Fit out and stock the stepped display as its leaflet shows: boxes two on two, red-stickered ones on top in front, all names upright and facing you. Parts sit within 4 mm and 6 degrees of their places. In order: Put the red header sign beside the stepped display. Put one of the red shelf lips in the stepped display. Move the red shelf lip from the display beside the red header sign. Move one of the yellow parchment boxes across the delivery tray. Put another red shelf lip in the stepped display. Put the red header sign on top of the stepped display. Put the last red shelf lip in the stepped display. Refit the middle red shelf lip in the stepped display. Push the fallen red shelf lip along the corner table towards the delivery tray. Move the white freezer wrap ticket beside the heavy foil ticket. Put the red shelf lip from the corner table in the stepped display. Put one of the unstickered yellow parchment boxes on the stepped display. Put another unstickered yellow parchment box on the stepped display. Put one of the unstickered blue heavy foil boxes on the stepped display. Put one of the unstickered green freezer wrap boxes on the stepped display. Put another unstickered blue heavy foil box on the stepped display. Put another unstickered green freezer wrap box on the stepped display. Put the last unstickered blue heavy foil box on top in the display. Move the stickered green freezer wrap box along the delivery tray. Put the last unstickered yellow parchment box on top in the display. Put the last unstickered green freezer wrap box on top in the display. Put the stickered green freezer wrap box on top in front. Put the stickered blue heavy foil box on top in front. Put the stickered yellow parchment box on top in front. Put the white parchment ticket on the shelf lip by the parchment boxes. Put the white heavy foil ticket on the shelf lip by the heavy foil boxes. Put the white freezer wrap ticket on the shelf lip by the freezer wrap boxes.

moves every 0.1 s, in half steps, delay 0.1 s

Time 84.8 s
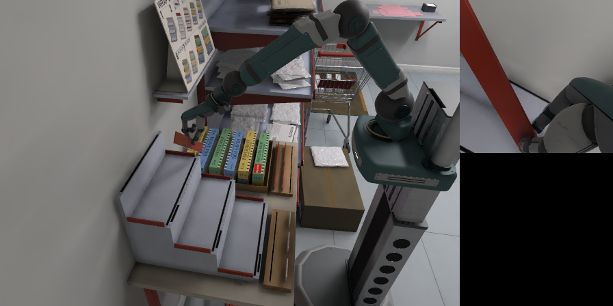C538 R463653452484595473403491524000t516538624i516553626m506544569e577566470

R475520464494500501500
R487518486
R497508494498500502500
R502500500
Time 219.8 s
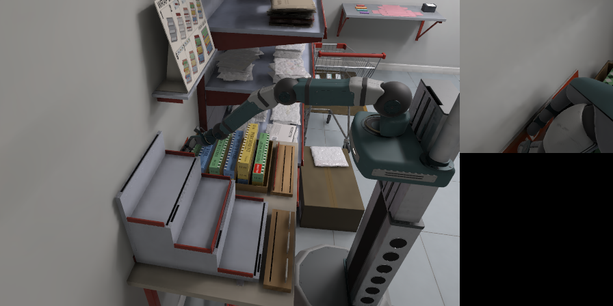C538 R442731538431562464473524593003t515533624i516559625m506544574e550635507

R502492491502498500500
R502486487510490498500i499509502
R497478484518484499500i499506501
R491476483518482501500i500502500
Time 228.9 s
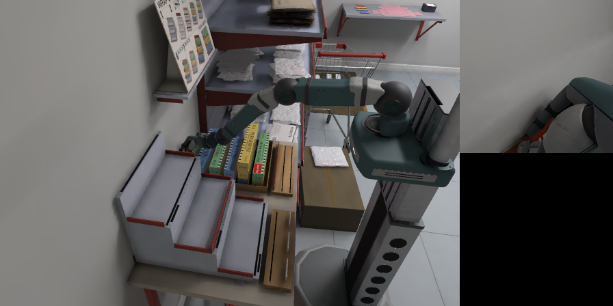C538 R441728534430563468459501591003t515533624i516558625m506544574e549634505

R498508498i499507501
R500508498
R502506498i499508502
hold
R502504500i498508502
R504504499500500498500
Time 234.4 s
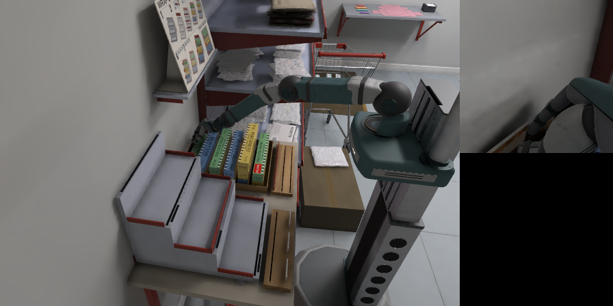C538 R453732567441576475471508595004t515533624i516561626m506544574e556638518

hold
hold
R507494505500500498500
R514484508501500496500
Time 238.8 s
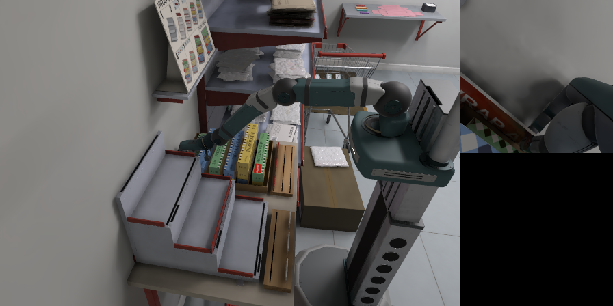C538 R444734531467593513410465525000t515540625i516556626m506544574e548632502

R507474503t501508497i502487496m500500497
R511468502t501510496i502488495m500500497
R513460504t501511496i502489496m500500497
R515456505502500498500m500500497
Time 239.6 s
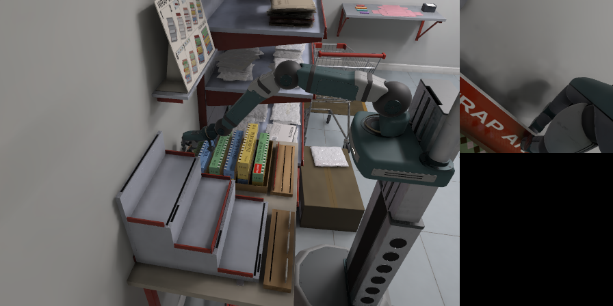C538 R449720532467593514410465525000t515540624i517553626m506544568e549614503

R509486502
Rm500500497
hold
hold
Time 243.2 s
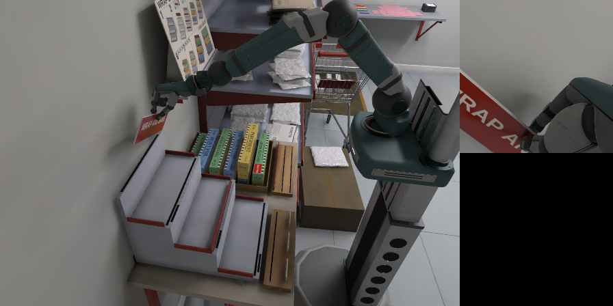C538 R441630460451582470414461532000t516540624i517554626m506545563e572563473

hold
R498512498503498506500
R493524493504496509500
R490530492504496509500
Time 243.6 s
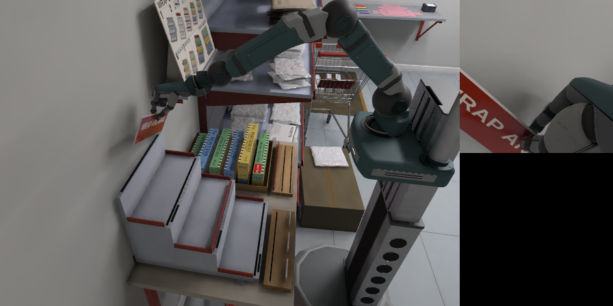C538 R441632460450582471414459531000t516540624i517554626m506545563e571564473

R489528494503498506500
R493518497
R498510498500500502500
R496512491498500502500
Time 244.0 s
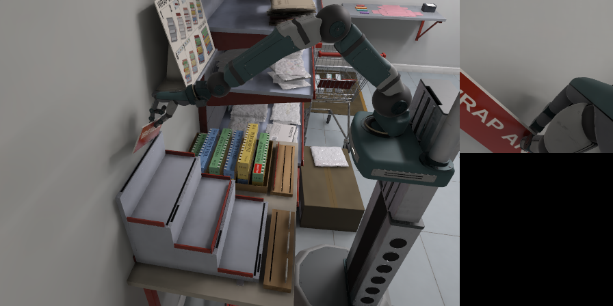C538 R439637458448580472415455529000t516540624i517554626m506545563e568567473

R491518483496498501500
R484524477496498501500
R485528474496498501500
R495516485
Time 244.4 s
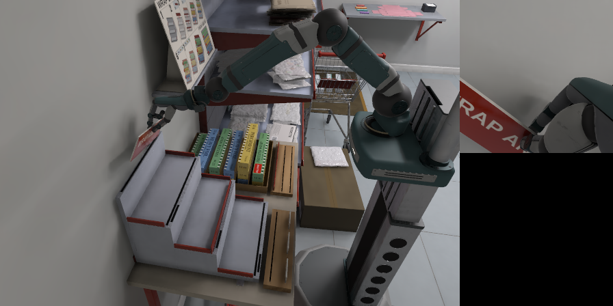C538 R436641455447579469415455529000t516540624i517554626m506545563e565571471

R506502497
R511494502
R508498501
R502502500
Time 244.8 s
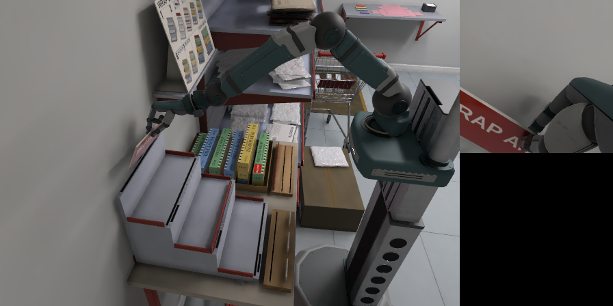C538 R437642454447579469416455529000t516540624i517554626m506545563e565570471

R496504499
R485508497499500494500
R475514494498500488500
R470518491501498484500
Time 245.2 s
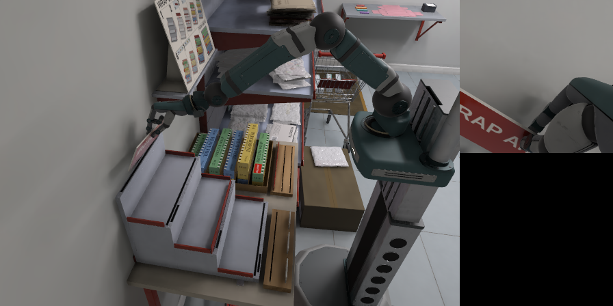C538 R435643453449580468414458529000t516540624i517554626m506545563e563573471

R472518491505498481500
R483510495504498487500
hold
hold
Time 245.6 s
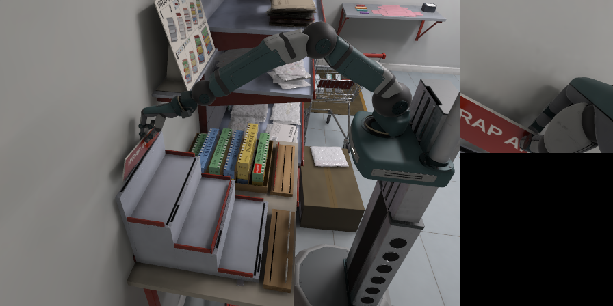C538 R431646451459586470410466528000t516540624i517554626m506545563e560577470

Rt501510497
R498502500
R491516494502498502500
R484530489503496506500
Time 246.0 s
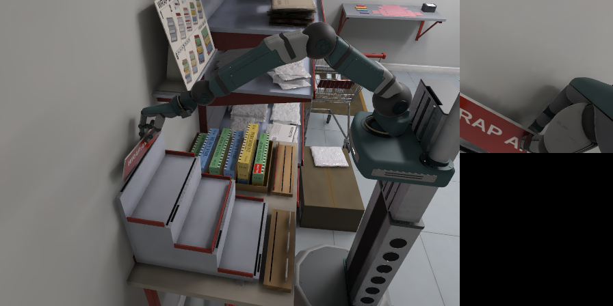C538 R431647451458586470410466528000t516540624i517554626m506545563e559578470

R484528493502498510500
R488514500501498514500
R493504505501500514500
R495502507500500512500
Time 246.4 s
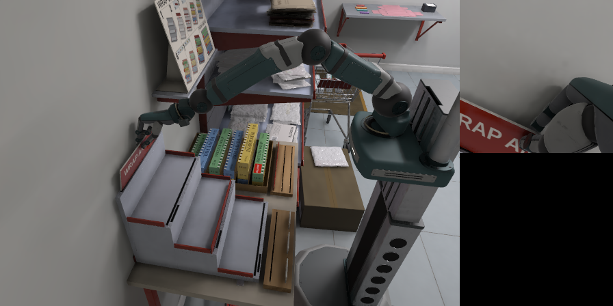C538 R427651450453583470412459525000t517540624i517554626m506545563e557582469

R496506503500500510500t499510496i502488496
R496508501499500508500
R494508499493502507500
R490508500489504508500
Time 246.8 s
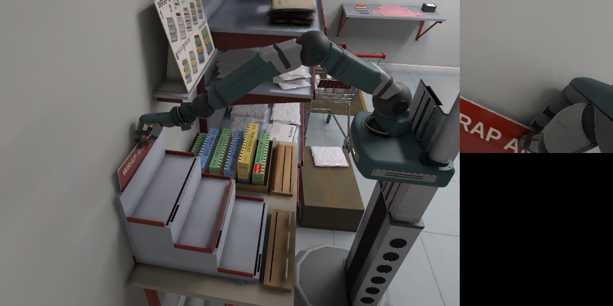C538 R426652450447580470415454526000t516540624i517554626m506545563e556583469

R487516498491502508500
R490524500497500507500
R494520499
R496514501500500502500
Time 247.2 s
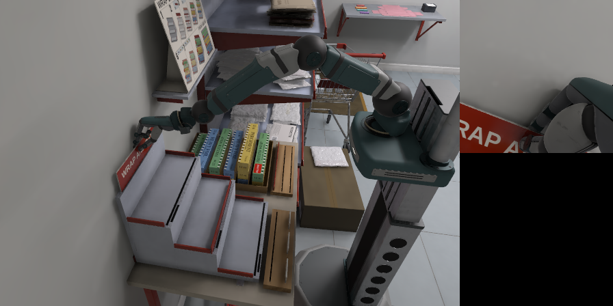C538 R425655450444576467418451529000t516539624i517554626m506545563e554587469

hold
R500504502
hold
hold
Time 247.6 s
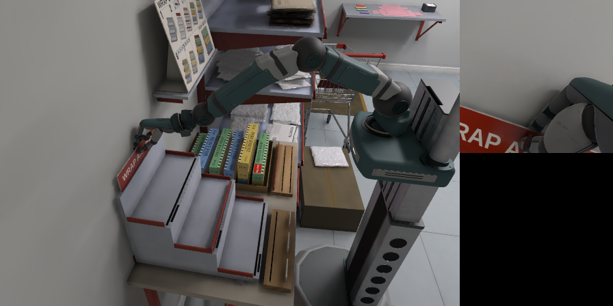C538 R425655450443576467418451529000t516539624i517554626m506545563e554586469

hold
Rt501497500i500499500
Rt502498499i500499500
Rt502498499i500499500
Rt502498499
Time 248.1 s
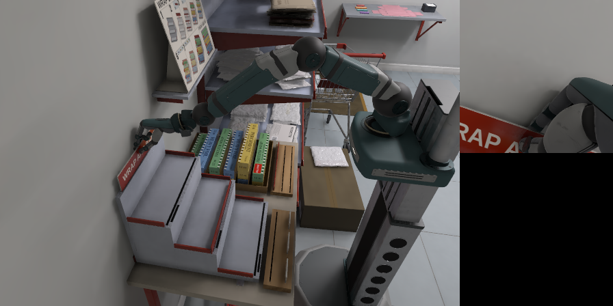C538 R425655450443575467418451529000t517536624i517555627m506545563e554586469

R498502500t501496500
Rt500493501
Rt499491501
Rt498493501
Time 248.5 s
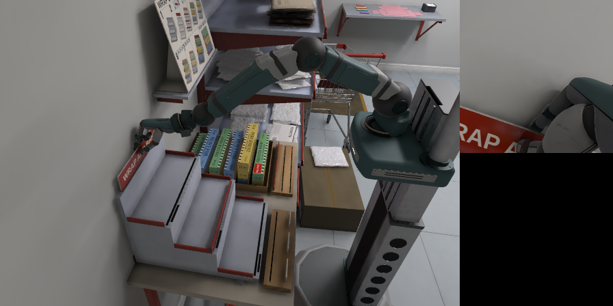C538 R425655450443575467418451529004t517530624i517554626m506545563e554586469

Rt498498500
hold
Rt499501500
Rt499501500
R500498500
R504480499
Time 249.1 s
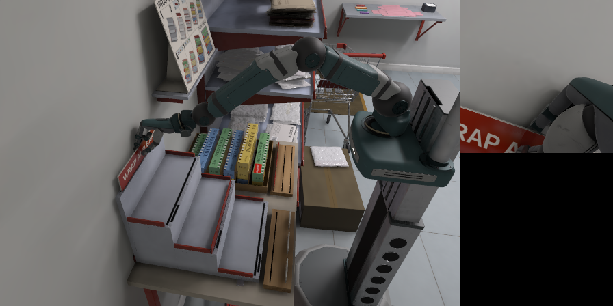C538 R425655450443575467418451529007t515527624i517554626m506545563e554586469

R514464501
R546470518504500501500
R578492537510500500500
R589512551514502497500
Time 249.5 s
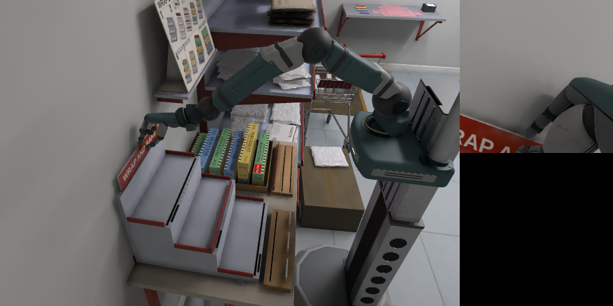C538 R433651453443576470418449528007t515527624i517555626m506545563e560577471

R588524559518502497500t500499500
R585532564520502496500
R585536564519502494500
R585538564519504494500
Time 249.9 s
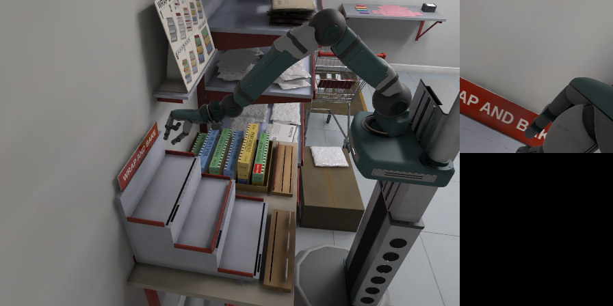C538 R452656466444580481418448522008t515526624i517555626m506545563e567568475

R583538564519504494500
R583540564519504492500
R583540564519504491500
R584540562519504491500
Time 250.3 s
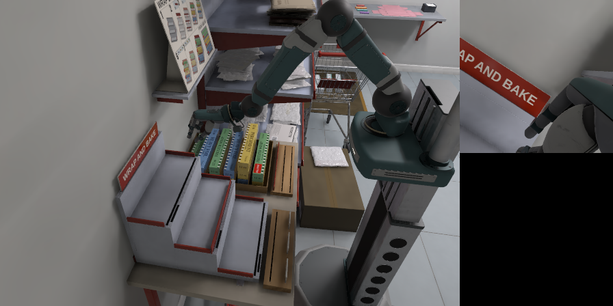C538 R469665479447585493416449517008t515526624i517555626m506545563e572563479

R584540562519504491500
R584542562519504491500
R584540562518504489500
R584542562518504487500
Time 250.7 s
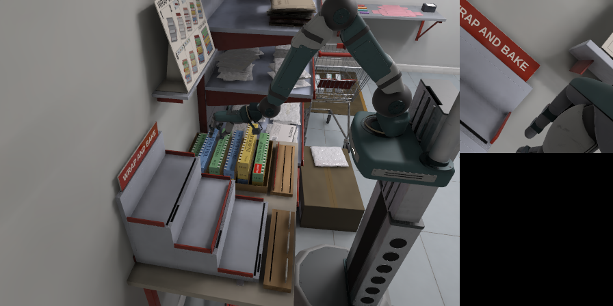C538 R487673492453588506413452513008t515526624i517555626m506545563e575561484

R586542558516506487500
R585544556516506487500
R585544556516506485500
R587546555515506483500
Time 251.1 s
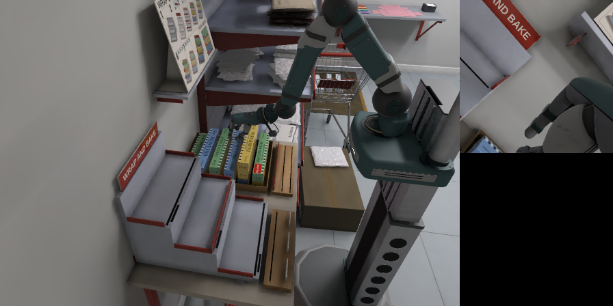C538 R505682504461591517409459512008t515526624i517555626m506545563e576561489

R589548551515506483500
R588550549513506483500
R586554547513506483500
R584558546513506481500
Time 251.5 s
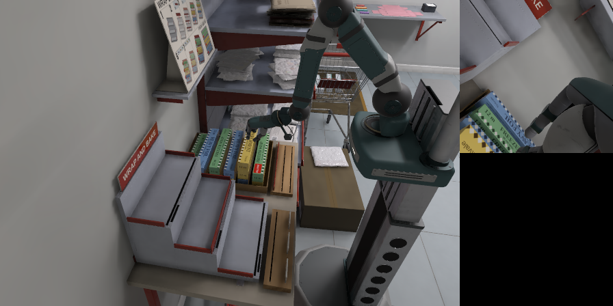C538 R523692514473592528406469512008t515526624i517555626m506545563e574564496

R581562544511506482500
R577568545511506480500
R573574544509506480500
R565580543507506480500
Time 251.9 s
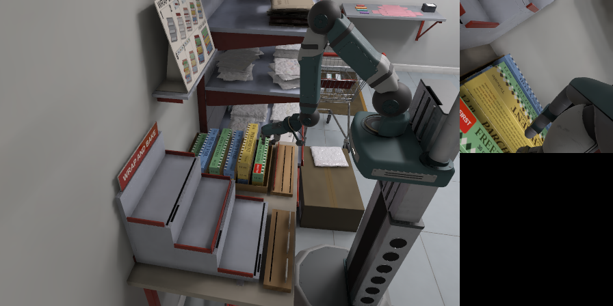C538 R540706523486593535403481513008t515526624i517555626m506545563e569574507

R558584540505506483500
R549588536503506485500
R540586531504504487500
R526572522502502491500
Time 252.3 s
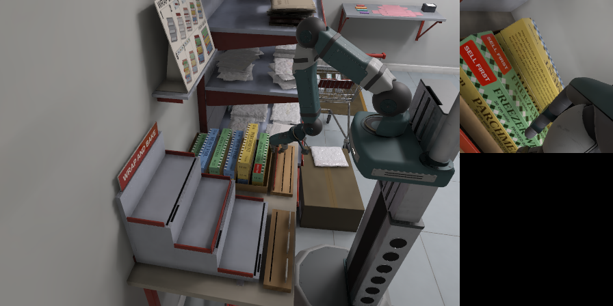C538 R550724530498592538402491517008t515526624i517555626m506545563e565591519

R514554512501502496500
R507530505
hold
hold
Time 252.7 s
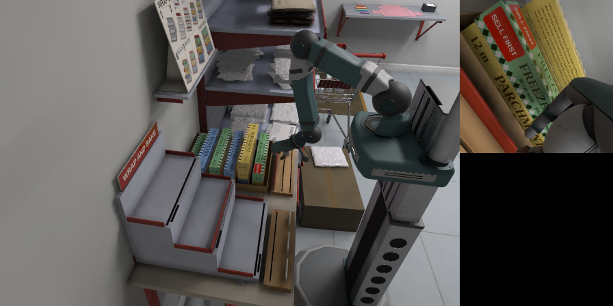C538 R552732531500592539402493517008t515526624i517555626m506545563e563598522

hold
hold
Rt500505500i499505500m500499508
Ri499507499
Ri499507499
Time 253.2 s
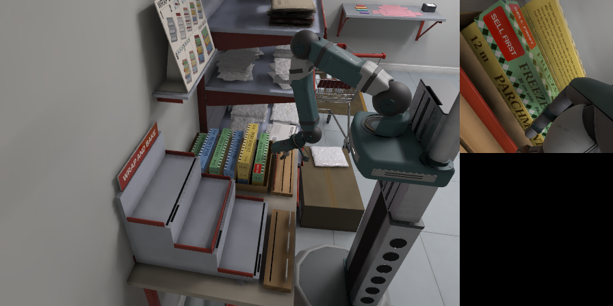C538 R552732531500592539402493517006t515530624i516557627m506544569e563598522

Rm500500505
hold
hold
R500504500
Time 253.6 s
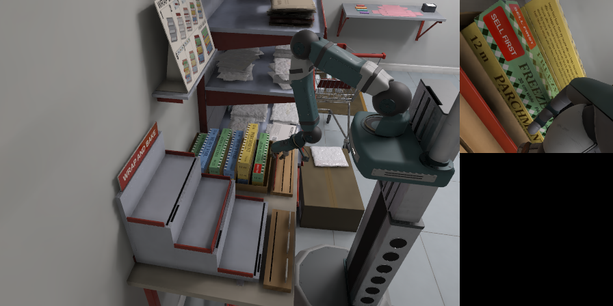C538 R552732531500592539402493517006t515531624i516562626m507544574e563598522

R500522500
R500542500
R500550500
R500544500
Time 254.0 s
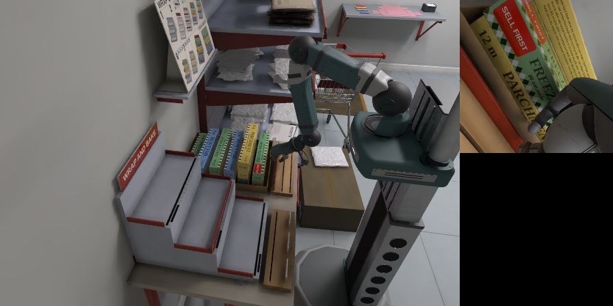C538 R552739531500592538402493517006t515531624i516562626m506544574e561606524

R500526500
hold
Rt501500500
hold
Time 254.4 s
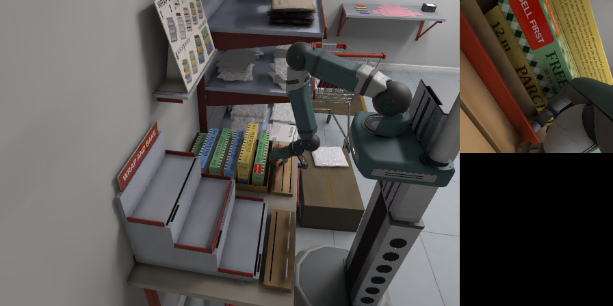C538 R552742531500592539402493517006t514531624i516562626m506544574e561609524

Rt501505500i500495500
hold
Ri501494500
Rt501505500i501494500
Ri501494500
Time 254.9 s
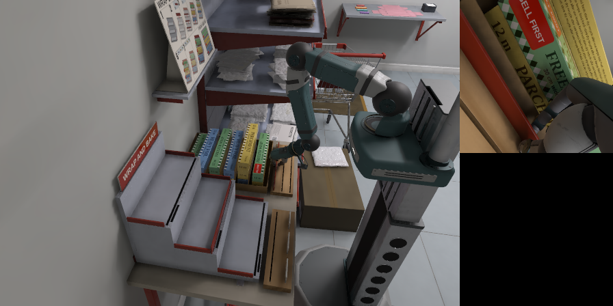C538 R552742531500592539402493517000t515536624i516555626m506544574e561609524

Rt500505500
Rt500502500i500498499
R500496500t501504498i501494498m500500499
R500490500m500500497
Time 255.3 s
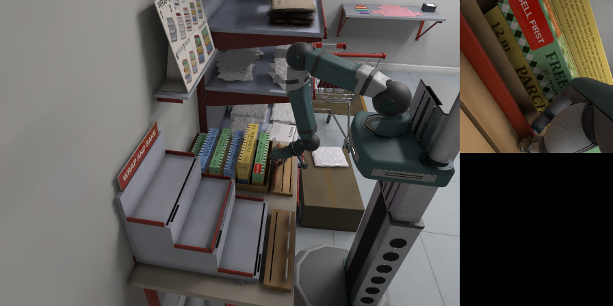C538 R552742531500592539402493517000t515538625i516554626m506544574e561609524

R500482500t501505498i501493498
R500478498t500505499m500500497
R500474500
R500472500m500500497
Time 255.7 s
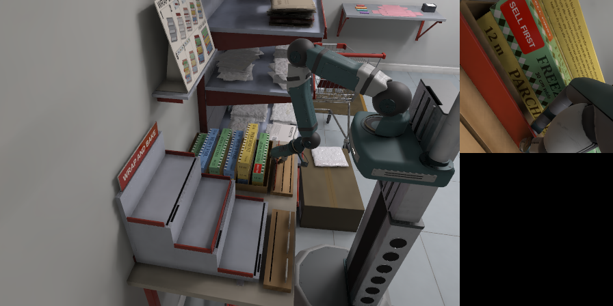C538 R552737531500592538402493517000t515537625i517552626m507544570e561604523

R500472500
R502476500
R500484500
hold
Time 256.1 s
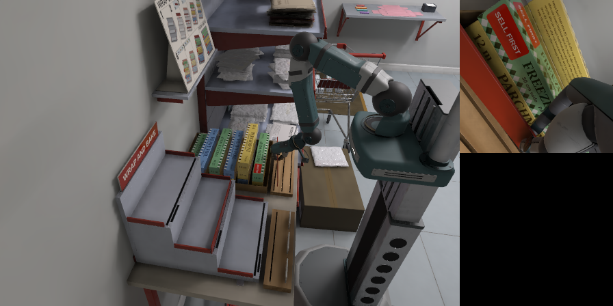C538 R552733531500592539402493517000t515537625i516552626m507544568e563599523

hold
hold
R497484496498502498500
R494464491494502499500
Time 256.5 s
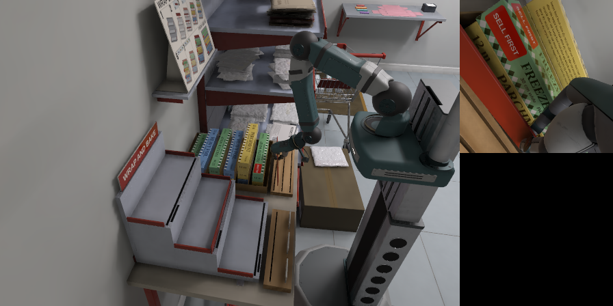C538 R552732531500593538402493518000t515537625i516552626m507544568e563598522

R487444476488504500500
R481432463482506501500
R472424448476508500500
R466420437471508499500
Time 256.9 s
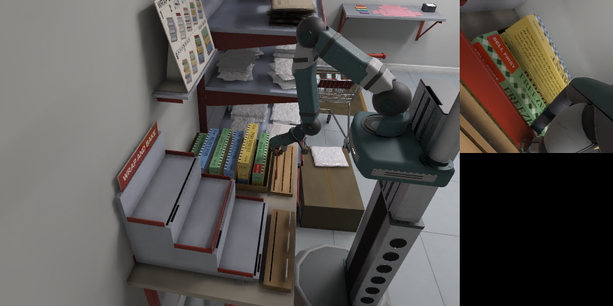C538 R548718524501597526403495522000t515538625i516552626m507544568e567580513

R463420430471508499500
R462424426473506499500
R459430420475504498500
R458436414475504498500
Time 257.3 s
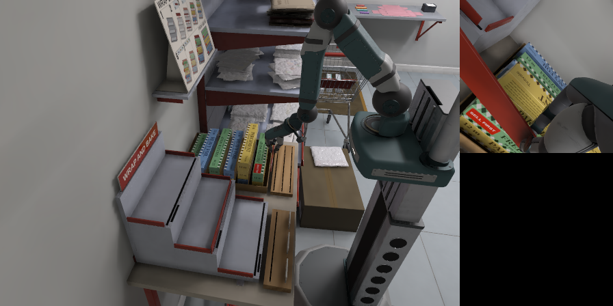C538 R541703508503600508404501527000t515538625i516552626m507544568e577562497

R457444408477502498500
R458450404480498500500
R459458400480498504500
R463468395481498506500
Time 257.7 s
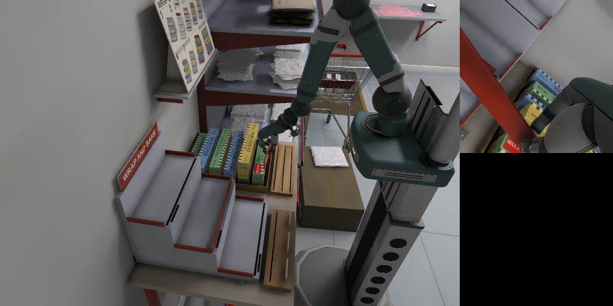C538 R533692489503600493404504527000t514538625i516552626m507544568e584554485

R468478390481496508500
R475486385479496510500
R485496383478498512500
R493506383474500515500
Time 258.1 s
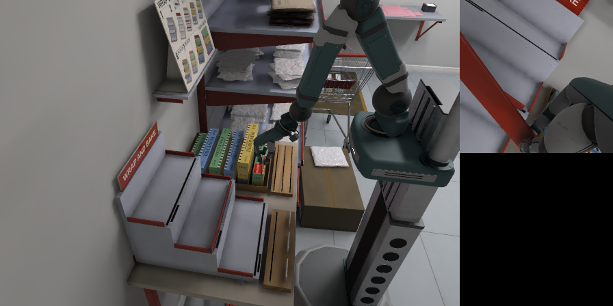C538 R528689467497598480403502524000t514538625i516552626m507544568e585554475

R503516384471502518500
R510526388469502518500
R515540402470502516500
R512548421472502513500t502506499i501495499
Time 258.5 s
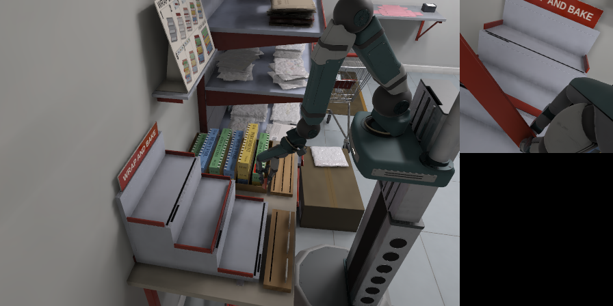C538 R529694445486591461404496526000t514538625i516552626m507544568e576561464

R505550448481502508500
R499544472491500504500
R498526488
hold
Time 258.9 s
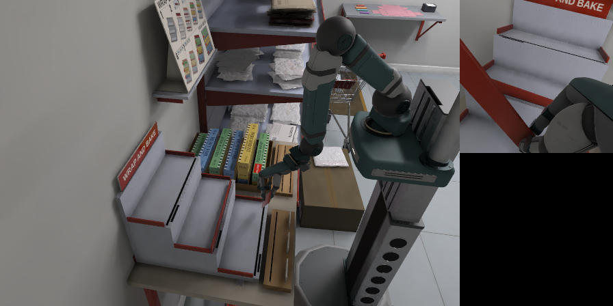C538 R528702438482587453404495527000t515537625i517552626m507544568e567571458

hold
R502500500498500500500
hold
R500500500
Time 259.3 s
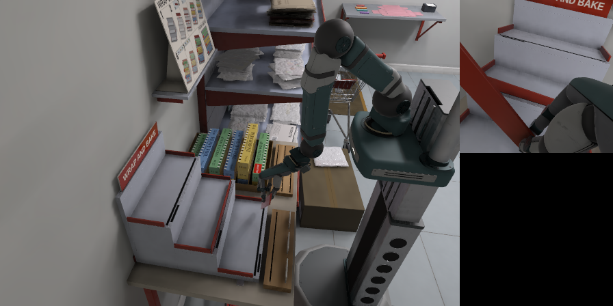C538 R529702438482586453404495527000t515537625i517552626m507544568e566572458

R500502500
R498510498502500498500
R497520496501498496500
R497526494501500496500
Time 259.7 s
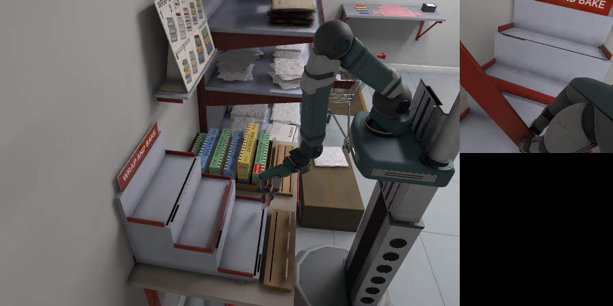C538 R528704437483587453404496527000t515537625i517552626m507544568e565573457

R499528492499500496500
R497526484498500498500
R493526475494500501500
R491534463490500502500
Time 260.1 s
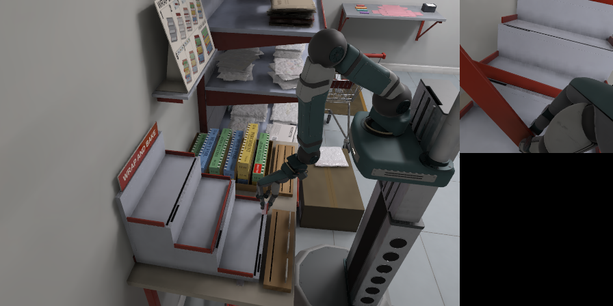C538 R528710434485586451404498526000t515537625i517552626m507544568e562579454

R490542455488500502500
R490550455488498502500
R490556457490498502500
R491560463490500502500
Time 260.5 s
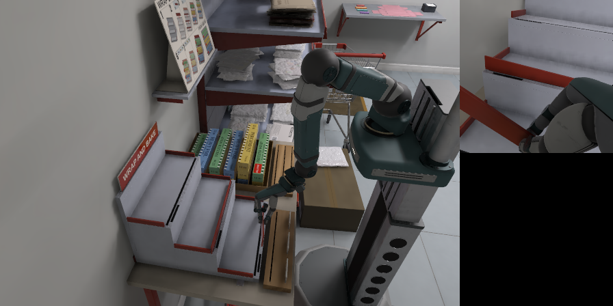C538 R525720424484582445403499526000t515537625i517552626m507544568e557591447

R492558467492500501500
R494550477494500501500
R495540485496500501500
R499522494
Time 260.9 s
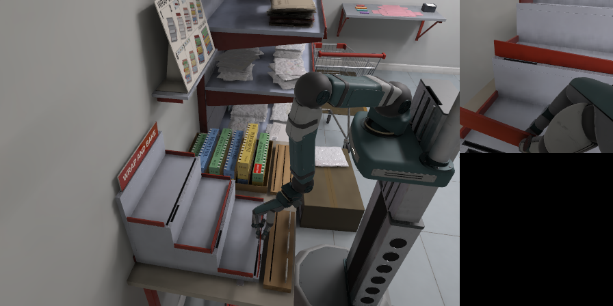C538 R524730419484579441403499525000t515537625i517552626m507544568e554603443

R500508498
hold
hold
R501500508498502500500
R501500516498504502500
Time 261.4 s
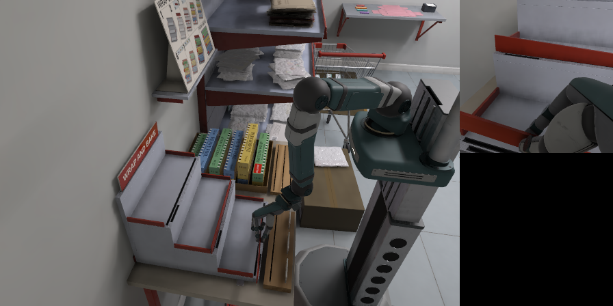C538 R524731419484579440403499526000t515537625i517552626m507544568e554605442

R502500520
R504502520502504500500
R506504519
R506506521500504500500
